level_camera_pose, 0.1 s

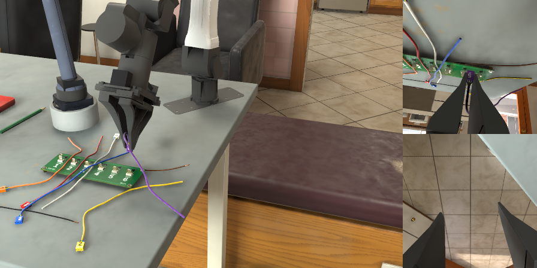R -308 316 380, 2 100 -5, 79 2 61, 75. L -131 399 702, -19 82 -54, 94 0 -33, 9. Camera 440, 0 48 88, 100 0 0
R423579345502600495579502561075 L467600426481582446594500467009

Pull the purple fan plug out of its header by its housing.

L468604428481582446594500467005
